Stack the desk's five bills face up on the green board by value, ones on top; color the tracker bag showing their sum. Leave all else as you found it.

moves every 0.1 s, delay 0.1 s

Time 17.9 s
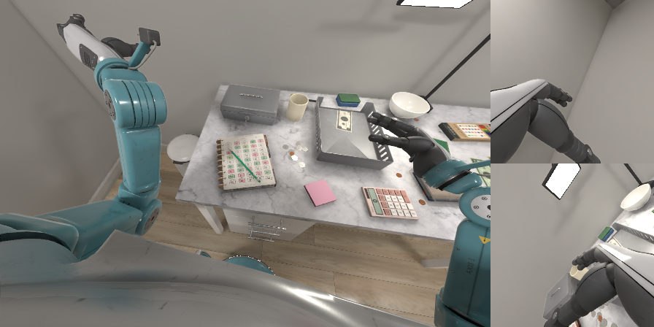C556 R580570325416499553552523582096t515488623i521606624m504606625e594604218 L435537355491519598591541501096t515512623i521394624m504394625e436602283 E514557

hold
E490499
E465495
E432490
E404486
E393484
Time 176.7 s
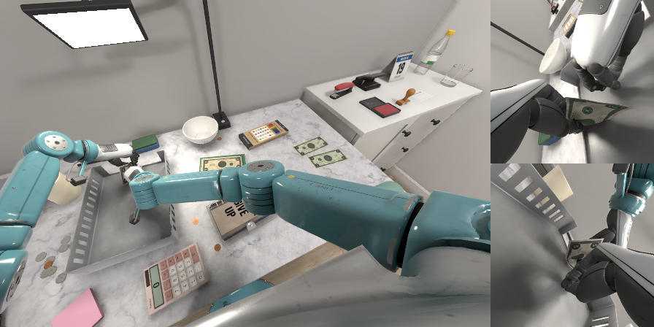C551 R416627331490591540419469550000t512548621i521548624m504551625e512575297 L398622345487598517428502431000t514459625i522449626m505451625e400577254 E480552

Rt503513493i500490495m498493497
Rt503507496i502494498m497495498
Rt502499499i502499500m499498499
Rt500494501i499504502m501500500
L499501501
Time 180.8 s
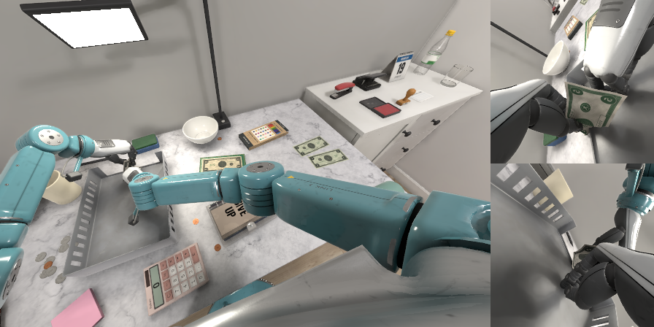C551 R415627330488591540419468549000t511542620i522546624m504550626e512575297 L399618346487598516428502431000t515458625i522449626m505451625e400576255 E480552

hold
L500490501
L501489502
L500492501
L499492502
hold
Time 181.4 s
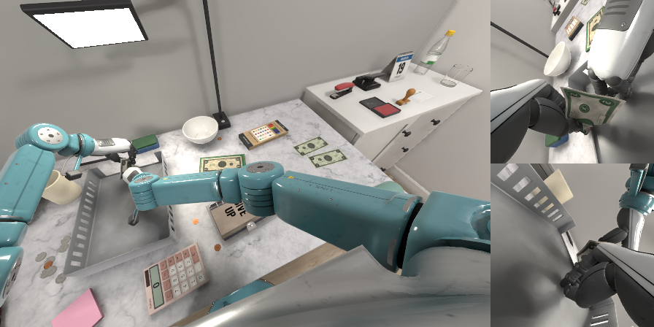C551 R415627330488591540419468549000t512542621i523548625m504550626e512575297 L399617346487598516428502431000t515458625i522449626m505451625e400575255 E480552

Ri501502501 L500491502
hold
hold
L500491501
Ri500502500
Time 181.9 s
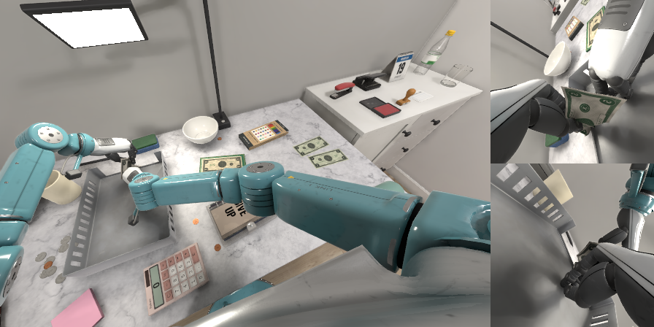C551 R415627330488591540419467549000t512542621i523548625m504550626e512575297 L399617346487598516428502431000t515458625i522449626m505451625e400575255 E480552

Rt500501500
Ri500501500
hold
hold
hold
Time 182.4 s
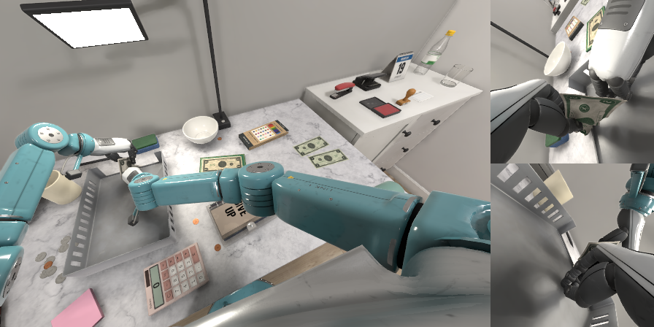C551 R414627330487591540419467549000t512542621i522549625m504550626e512575296 L399617346487598516428502431000t515458625i522449626m505451625e400575255 E480552

hold
L500490501
L500489501
L501488501
R508523504i500499500
L498507501
Rt501507498i499492497m500496498 L498504501
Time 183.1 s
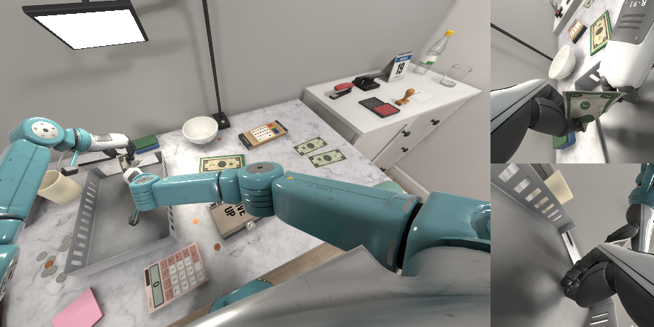C551 R414627331487591540419467549000t512542621i523550625m504550626e511576297 L399612347487598518428503431000t515458625i522449626m505451625e399574256 E480552

Rt503522491i497483492m501492495 L499501501
Rt506534482i496474486m501487492
Rt505530483i497477487 L499501502
Rt504521489i499483491m500489494
Rt503513493i500489495m499492496 L500501502
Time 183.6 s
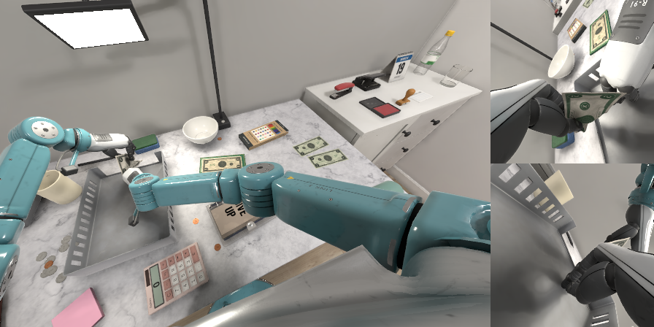C551 R414627330487591540419467549000t511548620i520547624m505552626e512576297 L399612347487598517428502431000t515458625i522449626m505451625e399574256 E480552

Rt502506497i502495498m500495498
Rt501498500i501500500m501498499 L499502502
Rt500494502i499507503m501499500
Rt500495501
Ri502507503
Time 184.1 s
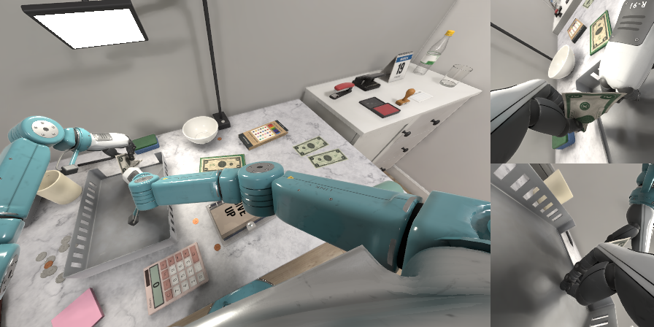C551 R415627330488591540419468549000t511546621i522543623m503552626e511575297 L400612347487598517428502431000t515458625i522449626m505451625e399574256 E480552

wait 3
Rt500497500m500499499
L498503503
Ri503508503
Rt500497501 L498503502
hold
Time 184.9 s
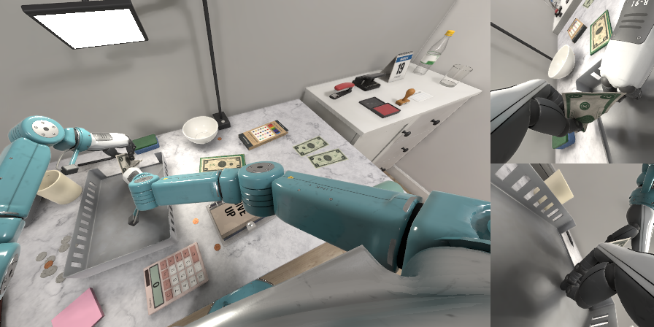C551 R415627330488591540419468549000t511544620i522543623m503552626e511575297 L399612347487598517428502431000t515458625i522449626m505451625e399574257 E480552

hold
R506519505
R506514505i503508503
R506508505
R505501504t499497501
R503494503m500499500
R501486500t499505498i499496498m500497498 L500500501
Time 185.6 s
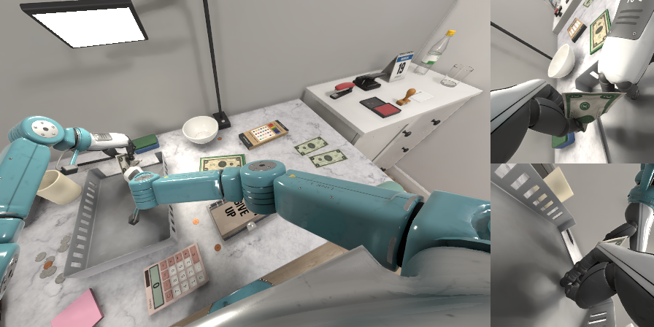C551 R417626330491592539419470550000t511542620i525550626m503552626e513575298 L400612347487598517428502431000t515458625i522449626m505451625e400574256 E480552

R502479491t501520491i497486494m501492496e504492509 L500496500
R504477483t503531482i496478488m501487493 L500493500
R505477475t502523487i496488493m501489494 L500489500
R507478469t501514492i500497499m498490495 L500487500
R507478465t501506496i502502501m495492496 L500486500
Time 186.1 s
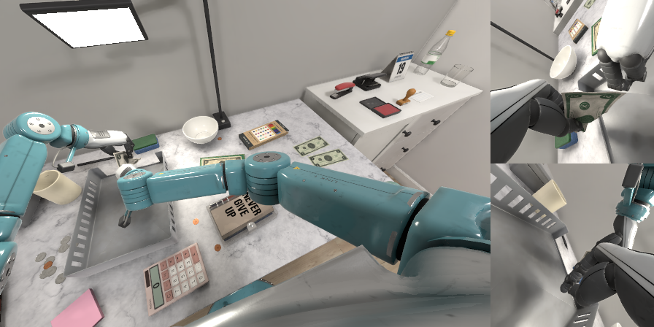C551 R418616324491591540419470550000t510549618i520538620m508554627e515573301 L400609347487598517428502431000t515458625i522449626m505451625e399573256 E480552

R507481466t502498501i503506504m502494498 L500488500
R504489478t501491503i501510504m502496498 L500494500
R502497492t501493503e499497501
L500501500
Rm501498499
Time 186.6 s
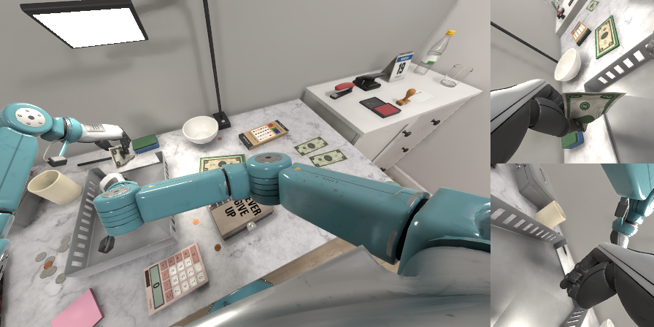C551 R421608311491591540419470550000t509544619i523547625m503552626e516573302 L399604347487598517428502431000t515458625i522449626m505451625e398571257 E480552

Ri499500500
hold
L501501499
R499501500 L501500498
Rt500500501i499499499 L501499499
hold
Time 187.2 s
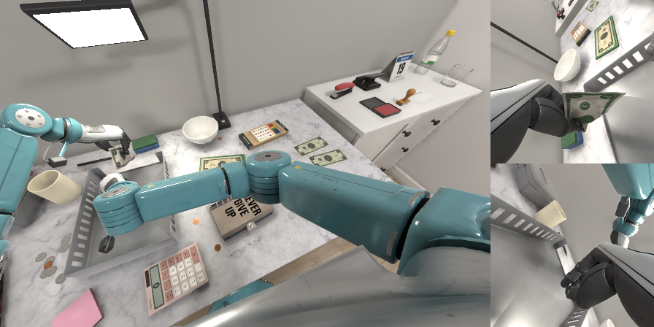C551 R421609311491591540419471550000t510542620i522549625m503552626e516573302 L400604347487598517428502431000t515458625i522449626m505451625e398571256 E480552

hold
hold
R502499490499494498500i500499500m500498499
R505498478497488497500
R508497465495481495500
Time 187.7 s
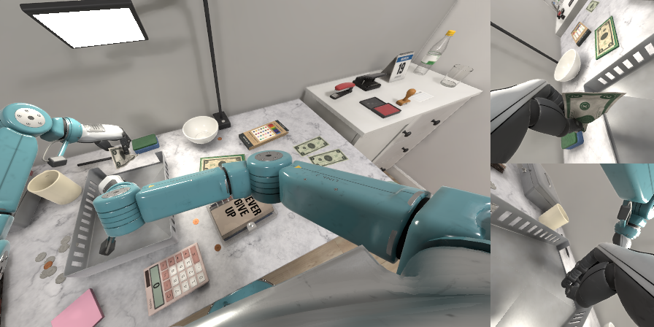C551 R421608308491592538415472546000t510543621i521549625m503552626e516573302 L400604347487598517428502431000t515458625i522449626m505451625e398571256 E480552

R509496455494476493500
R510495450494473492500e506493509
R510495447493472492500e502491508
R510497446494473492500
R510500447496476493500
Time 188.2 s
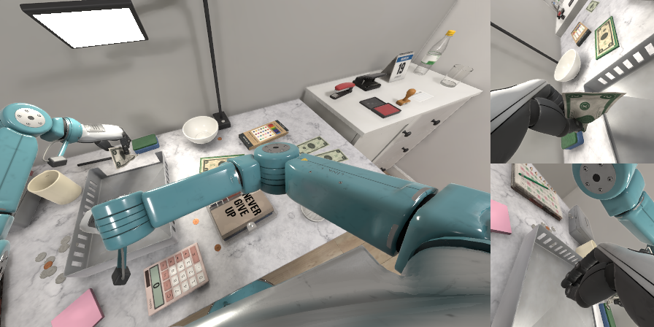C551 R427606283488597523401487506000t510543621i521548625m503552626e520571306 L400604347487598517428502431000t515458625i522449626m505451625e398571256 E480552

R509506452498481495500m501497499
R507513460499486496500t499500500
R503523476499492498500
R500530492499497499500
R499529502500499500500e507520491
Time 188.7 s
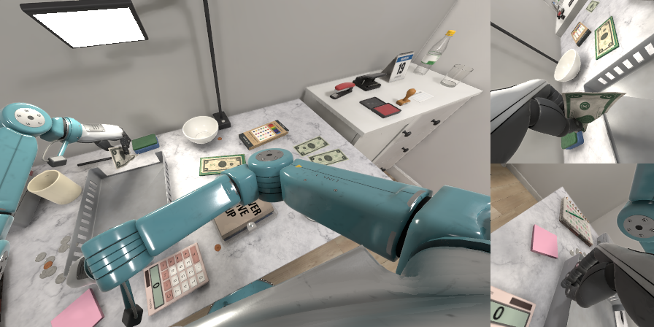C551 R430613263490598518402494479000t510542621i521548625m504551627e517573303 L400604347487598517428502431000t515458625i522449626m505451625e398571256 E480552

R497521507e507517492
R496512512
R495505514
R494502516
R494500516
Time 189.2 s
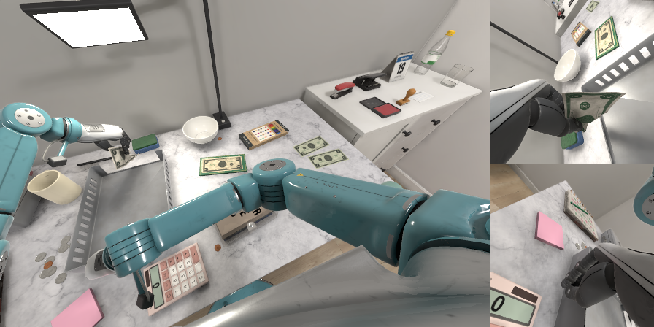C551 R428621268490598518402494479000t510542621i521548625m504551627e520579301 L400604347487598517428502431000t515458625i522449626m505451625e398571256 E480552

R495500516
R495500515
R495500515
R495500514m500498499
R497500508
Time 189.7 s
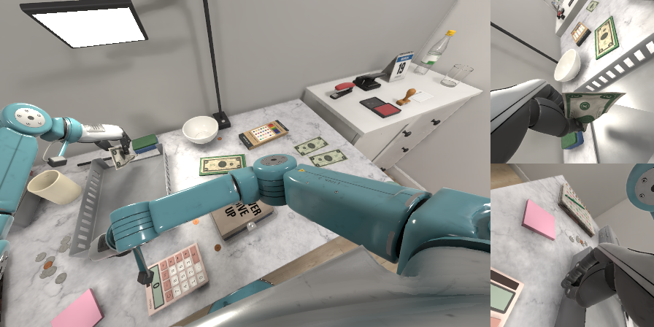C551 R425621276490598518402494479000t510542621i521548625m504551627e520577303 L400604347487598517428502431000t515458625i522449626m505451625e398571256 E480552

R500498502
R504492495500501500500e500492506
R507483492500502500500e500489508
R510468493500504501500e501488509
R514456497500507502500e504486512
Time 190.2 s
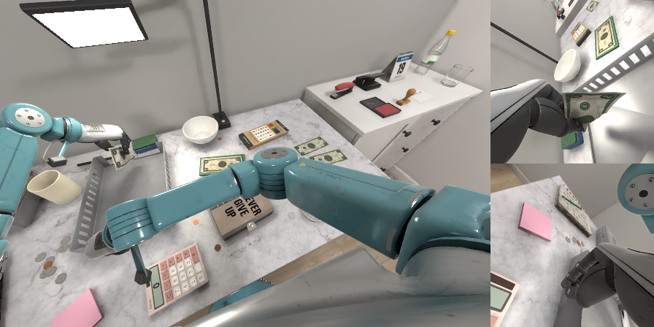C551 R428614275490598519402493482000t509542621i521548625m504551627e520573306 L400604347487598517428502431000t515458625i522449626m505451625e398571256 E480552

R524456505499511504500t500494501i500506501m500504500e511479520
R533463512498513505500t499483501i501517502m500514501e522488521
R541475521497515506500t499476501i500524501m500521499e535503518
R546485526496516506500t501481501i500521500m500518500
R548490529496517507500t502489501i500511499m500511499
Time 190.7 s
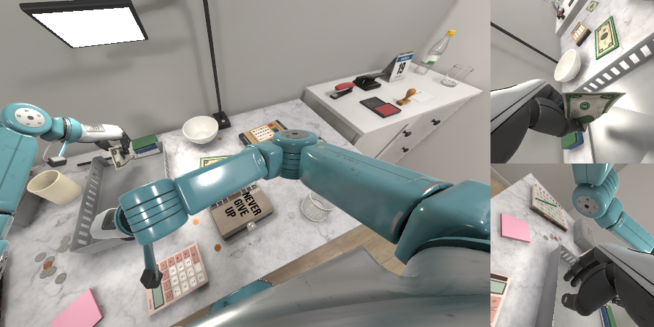C551 R443597282485597518401484503028t509524622i521567626m504567626e529569314 L400604347487598517428502431000t515458625i522449626m505451625e398571256 E480552

R548492529496517507500t503496500i500504499
R548492529496517507500t503499501
R548492528497517506500e554505504
R547493528497516506500t502501501e554501501
R544493526497515506500m500500499e552500497
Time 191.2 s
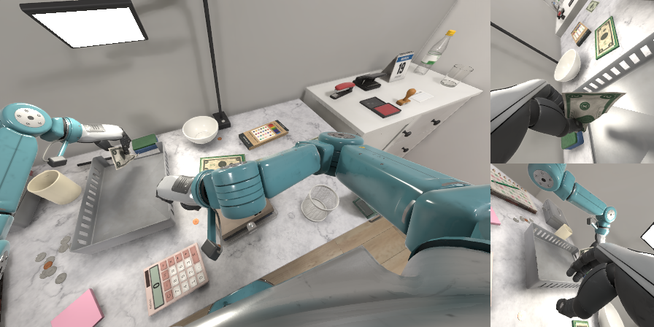C551 R468592297477596517410473534042t512518624i521574625m504575626e557574319 L400604347487598517428502431000t515458625i522449626m505451625e398571256 E480552

R534495520497512505500e540500496
R518498512498507502500t501501500e522499497
R505500505
hold
Rt501500500
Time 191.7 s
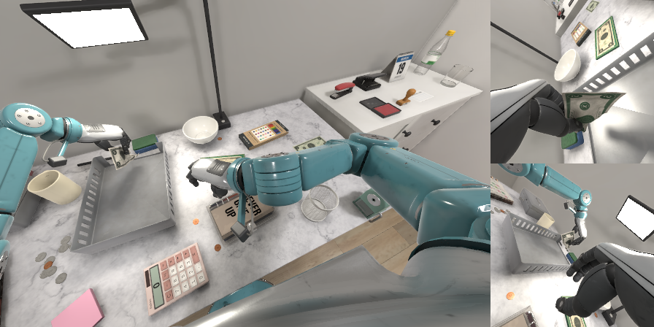C551 R479590304474595517417469547040t514519624i521574625m504575625e574574318 L400604347487598517428502431000t515458625i522449626m505451625e398571256 E480552

hold
R500499500
R500494500e499508491 L500494500e500494499
R500486499e499511481 L500484499e504485500
R500478499501500500500e498506476 L500475499e508477501
R501474499e497500477 L501473499e510475502
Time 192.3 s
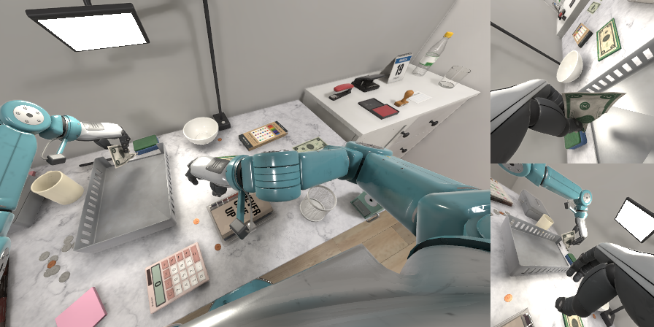C551 R479589305474595517417469547040t515519624i521574625m504575625e573580315 L399603348487598517428502431000t515458625i522449626m505451625e398572257 E480552

R500475500e496497479 L500476500e509475502
R500479501e497496480 L500480501e509476502
R500486501e500496478 L499487501e510478502
R500495500499500500500e499503481 Le508488502
Re498506490 L500501500
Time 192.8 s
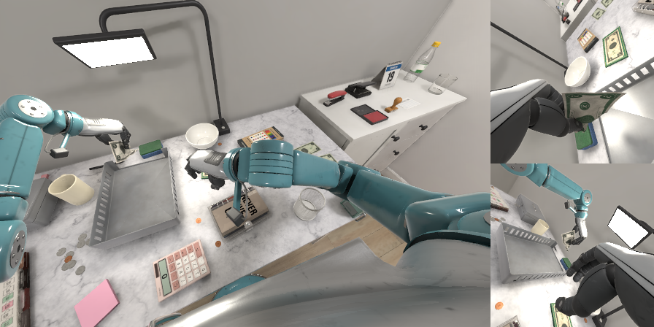C551 R477590310474595517417469547040t515519624i521574625m504575625e570590309 L398604353487598517428502431000t515458625i522449626m505451625e402570263 E480552

R499501501
hold
hold
hold
hold
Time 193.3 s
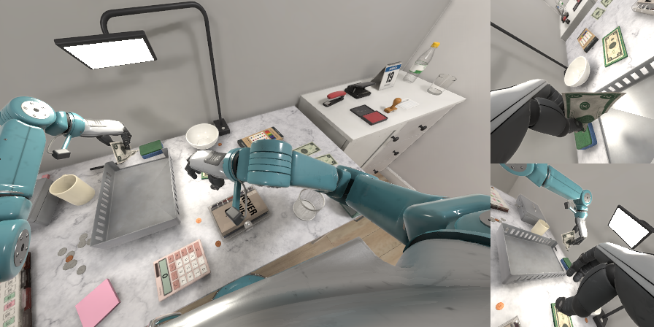C551 R477590310474595517417469547040t515519624i521574625m504575625e569591306 L398605353487598517428502431000t515458625i522449626m505451625e403570263 E480552

R505502507501500500500t501497500i500504500m500503500 L510501498502496499500
R510504515502501499500t501491500i500510500m500509500 L521503495504492497500
R517507525502501499500t500486500i500514500m500514500 L532505492505489496500
R521509532502501498500t500483500i500517500m500517500 L539505490507486494500
R524511536503501498500t500482500i500515500m500517500 L543507489508484494500
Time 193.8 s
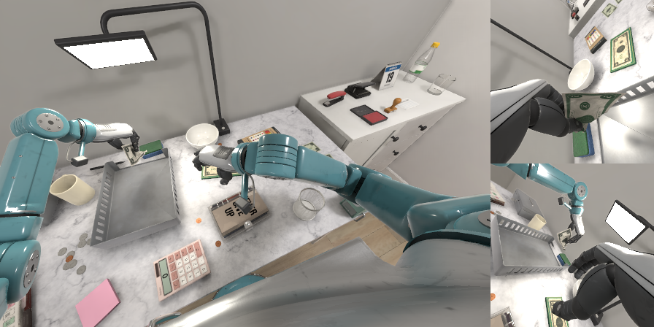C551 R482593318476595519417469547062t515509624i521586625m504586625e576590306 L408606351489597521437509423000t515458625i522449626m505451625e403578257 E480552

R525512538503501498500t500482499i500514500m501517500 L543508489508484494500
R526512539503501498500i500509500m501512500 L544509490509484494500
R526512540504501498500i500507499 L544511490509484494500
R526512540504501497500 L543514490509484495500e540533478
R526512539503502497500 L542516491509483495500e540528478
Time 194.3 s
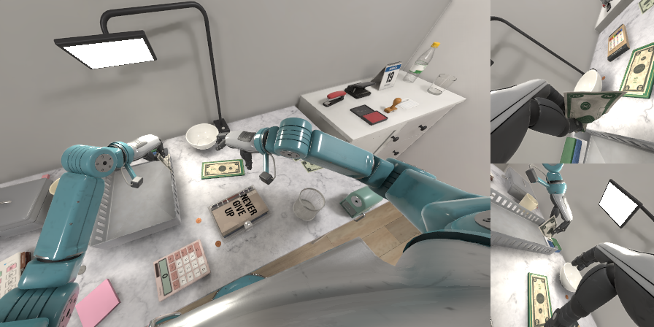C551 R495599339480595525417470547096t515488623i522604625m504606625e593583305 L431611345490594533464528411000t515458625i522449626m505451625e413596244 E480552

R524511537503502498500 L540519492509483495500e531521478
R522510533503501498500 L537522491509485496500e523516478
R517508526 L528531492509488497500e515512478
R512505518502501499500 L518538493509491498500e508508479
R505503509 L509537495507494499500e504506483
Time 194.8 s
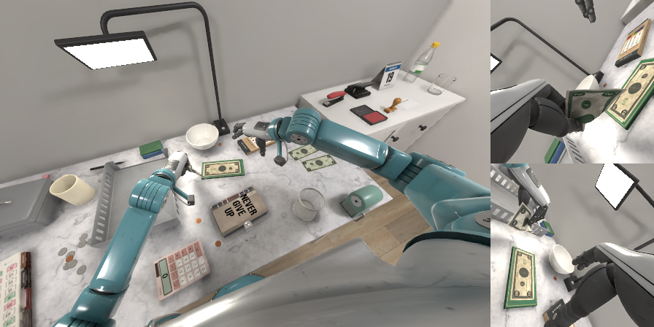C551 R506604356484594530417471547096t515488623i522606624m504606625e601577304 L449624342487588545491544411000t515458625i522449626m505451624e428608233 E480552

L504531496505497500500
L501523497503499500500
L500516496
L499512497
R500500500 L499512497
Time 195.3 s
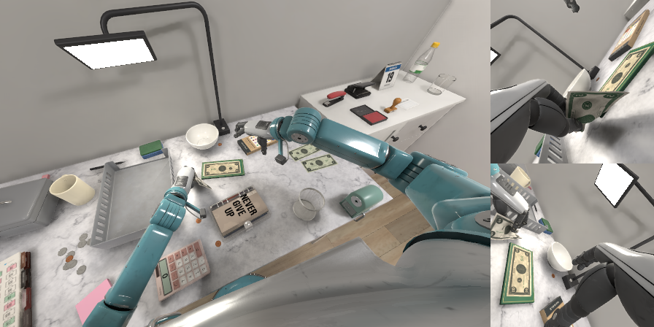C551 R507605357484594531417471547096t515488623i522606624m504606625e601577304 L451637340486585551495550414000t514458625i522449626m505451624e432610226 E480552

L500507498
L500502499
hold
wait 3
L499499501
hold
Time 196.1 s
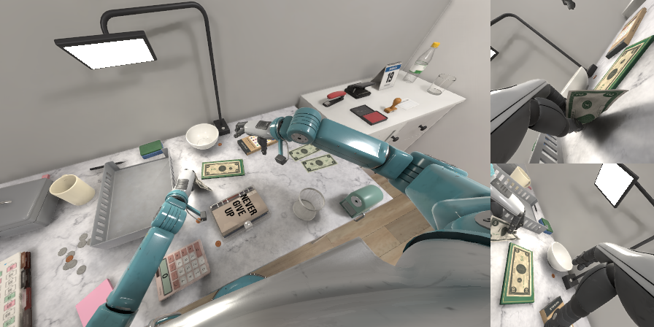C551 R507605357484594531417471547096t515488623i522606624m504606625e601577304 L451639339486585550495550414000t514458625i522449626m505451624e433611225 E480552

hold
hold
L501499500496500500500t505465480i496524487m500508494
L501498501493500500500t503489494i499501498m499492500
L501498500491500499500t501519500i500479501m499473502
L500499499491500499500t501531500i500472500m499470501
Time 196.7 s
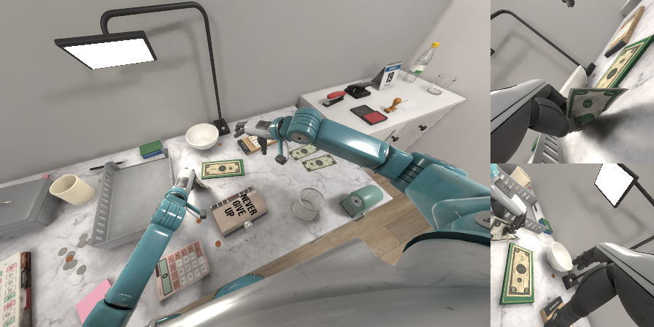C551 R507605357484594531417471547096t515488623i522606624m504606625e601577304 L451639339485588546495546411000t514457624i522448626m505449624e431610227 E480552

L500499498491500499500t501535501i499475499m500476500
L500500498490501500500t500519500i499485498
L500500498490501500500t500506500i499494499m500496500
L499499499491500499500
L499500498491500499500
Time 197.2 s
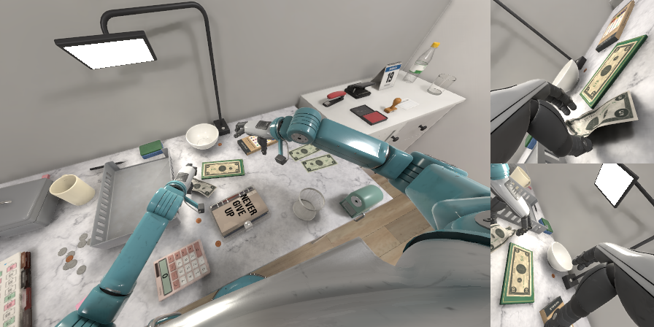C551 R507605357484594531417471547096t515488623i522606624m504606625e601577304 L451639338487594530494530405056t515489624i521419625m504418625e428607233 E480552

L499500498491500499500e494494513
L500500498490500499500
L500501498490500500500e492492514
L500501497491501500500
L499501496491500499500e492492512
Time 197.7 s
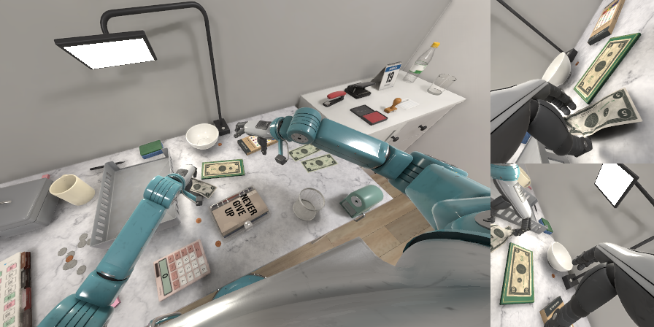C551 R507605357484594531417471547096t515488623i522606624m504606625e601577304 L451639336488598514495513401056t515489625i521418625m504418625e426604239 E480552

L500502496491500499500
L500502497491500499500
L500502497491500499500
L499501497491500499500
L499501496492500500500
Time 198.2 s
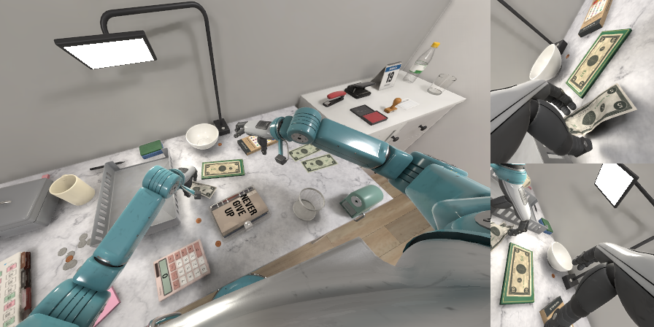C551 R507605357484594531417471547096t515488623i522606624m504606625e601577304 L451640333490599498494497400056t515489625i521418625m504418625e424601245 E480552

L500501496494500499500
L500501496496500499500
L500501496
L500501497500500499500
L499502498
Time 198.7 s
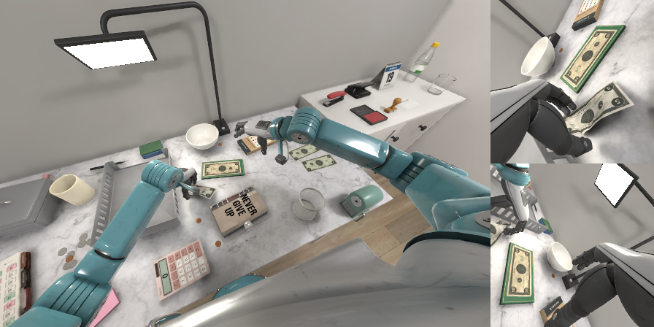C551 R507605357484594531417471547096t515488623i522606624m504606625e601577304 L450640331491599488494487401056t515489625i521418625m504418625e424600247 E480552

hold
hold
hold
L500491500
L500482500500499499500t500502500i500498500m500498500
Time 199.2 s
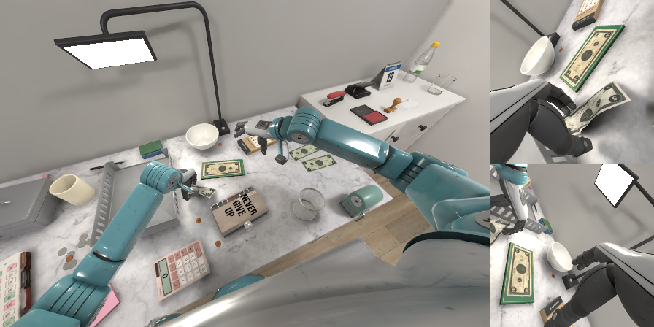C551 R507605357484594531417471547096t515488623i522606624m504606625e601577304 L450641330492599488494488401056t515489625i521418625m504418625e424600246 E480552

L497472503503495499500t500508500i500492500m500492500
L493469507506489499500t500513500i500487500m500487500
L488474511510483498500t500516500i500485501m500484500e492496501
L486483513512479497500t500517498i500484499m500483500e492497498
L484489514514478497500
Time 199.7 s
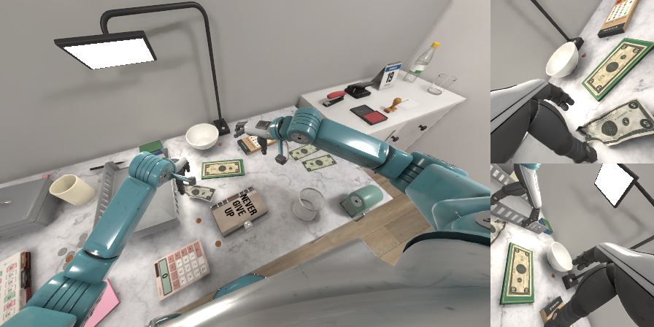C551 R507605357484594531417471547096t515488623i522606624m504606625e601577304 L447627334496600498513499401087t515504625i521402626m504402626e422599248 E480552

L485491514514477497500
L486491513513478498500e503502500
L487492513512480498500e499498503
L490494510509485498500e496496504
L494496506506490499500e495496504
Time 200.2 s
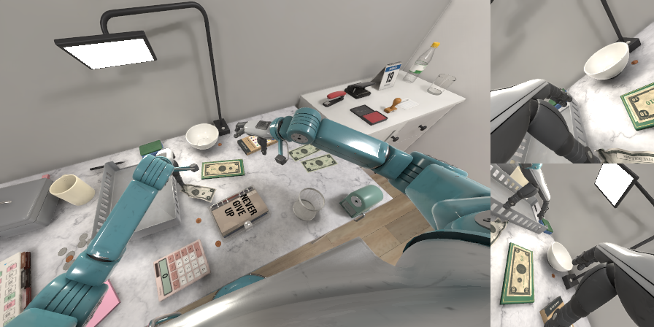C551 R507605357484594531417471547096t515488623i522606624m504606625e601577304 L439622343497598521551520417096t515512623i521395624m504394625e422599247 E480552

L497498503503495500500e496497502
hold
hold
L500500500500500500500
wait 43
R499500499500499500500i500498501 Lt500498501i500503501m500501500
R492503495499497501500t500506501i500490501m500494500 L501500498498503502500t500488502i500509501m500506500
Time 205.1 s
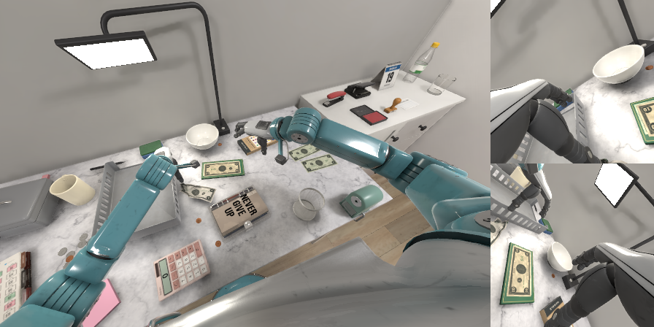C551 R507605358484594531417471547096t515488623i522606624m504606625e601577304 L438622344496597524555522420096t515512623i521395624m504394625e421598248 E480552

R485506490498495502500t500511501i500486501m500489500 L503499496496506505500t500483502i500514501m500512500
R480508486497494503500t500513501i500488500m500488500 L503499496495508506500i500512500m500512500
R478509485497493503500t500513500i500490500m500488500 L503499496494508506500t500491500i500510500m500512500
R477509484497492503500t500512500i500488500m500488500 L503499496494507505500t500491499i500511500m500512500
R477509484497492504500t500513500i500488500m500488500 L503499496494507505500t500490500i500511500m500512500
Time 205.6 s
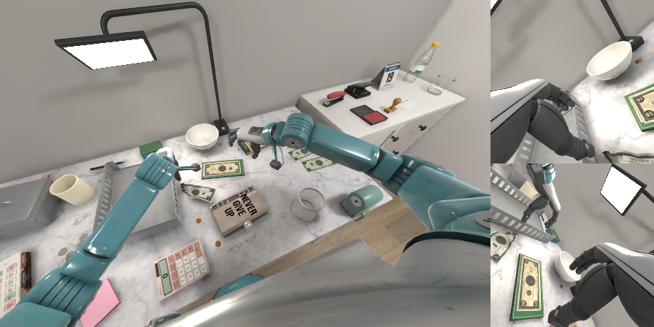C551 R499608352479594526414469541074t515502624i521590625m505593625e597580305 L439622342491598518545520413071t515495625i521411626m504407625e420597249 E480552

R477509484497492504500t500513500i500489500m500488500 L503499496494507506500t500490500i500511500m500512500
R477510484497493504500t500511500i500488500m500488500 L503499496495508506500t500490500i500512500m500512500
R477509485497493503500t500510500i500488500m500488500 L503499497495508505500t500491500i500512500m500512500
R477510484497492503500t500509500i500487500m499488500 L502499496494507505500t500490500i500513500m500512500
R478510485497493503500t500509500m499488500 L503499496494507506500t500490500i500506500m500512500
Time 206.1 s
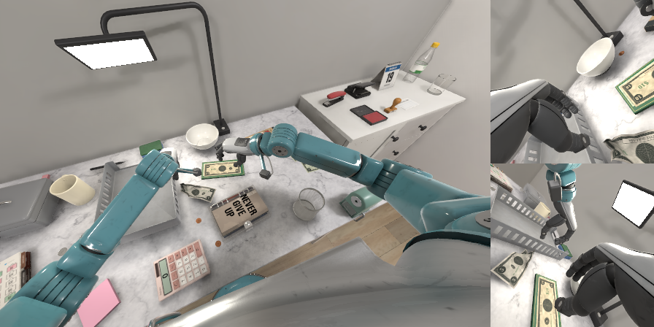C551 R487613343470594517411466530038t515520624i521570626m505574625e591584305 L440621339483598510531515406038t515481625i521429626m504427626e418595251 E480552

R479512485497494503500t500510500i500494500m500492500 L503499496495508506500t500489500i500506500m500506500
R480514486498496502500t500509500i500496500m500494500 L503499496495508505500t500495500m500505500
R482515488499497501500t500503499i499495499m500498499 L503499496494507505500i500502500m500501500
R484516488499498501500t502515495i499488496m500493498 L503499496494507505500t500493498i500506498m500504499
R485517489t500501500i500499500m500499500 L503499497496506505500t500498500i500501500m500501500
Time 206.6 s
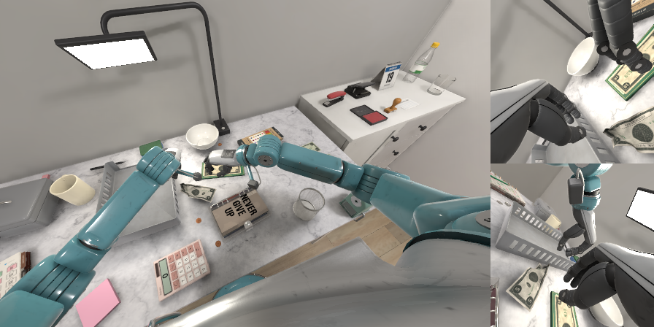C551 R476619335465593510410463523013t515532624i521559626m504561625e583588305 L441620337474596502517507402016t515470625i521438626m504438626e417593254 E480552

R485518489t501511497i500495498m500496499 L502500497497504503500t500499500
R486519490t499494502i500506502m500502501 L501500499
R488519491t499496502 L500500500500500500500i500499500
R491519493
R494515495t500498501
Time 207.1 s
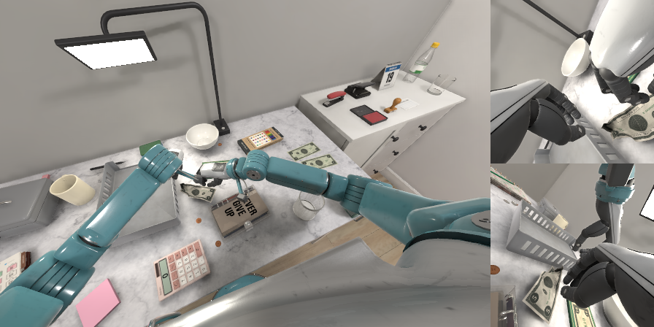C551 R468629330464593509410463523007t515536624i521557625m504559625e576594301 L442620336469595500510503401013t515467625i521440626m504439626e417592255 E480552

R496511497
R498509498
R498508499
R498509499
R498509499
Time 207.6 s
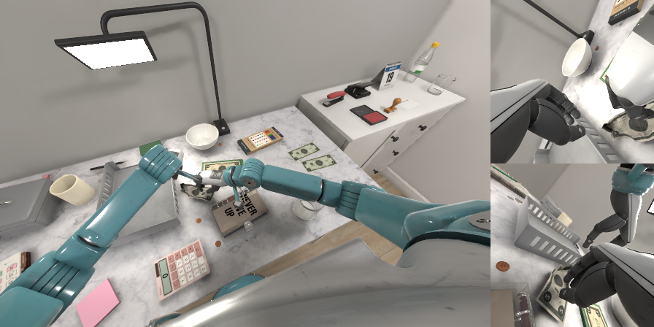C551 R466635328464593509410463523010t515534625i521559626m504559625e574597299 L442620336469595500510503401013t515467625i521439626m504439626e417592254 E480552

R498509499
R499509499
R500509499
R500508500
R500506500
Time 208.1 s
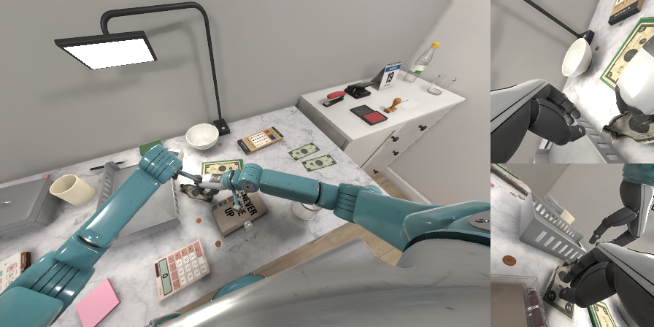C551 R465640327464593509410463523010t515534625i521559626m504559625e573598298 L442620336469595500511503401013t515467625i521439626m504439626e417592254 E480552

hold
hold
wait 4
R500502500
R500504500
R500506500
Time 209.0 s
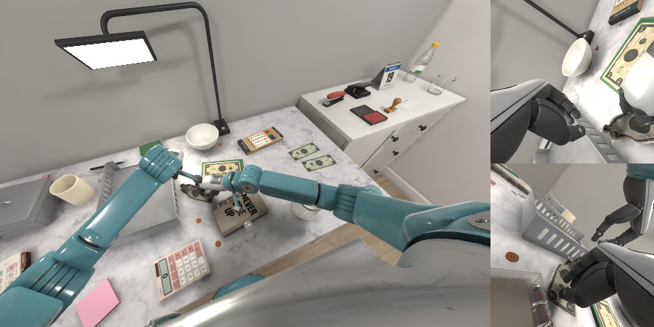C551 R465642327464593509410463523010t515535624i521559626m504559625e573598298 L442620336469595500511503401013t515467625i521439626m504439626e417592254 E480552

R500500500
R500499500
Rt500497501
hold
Rt500499500
hold
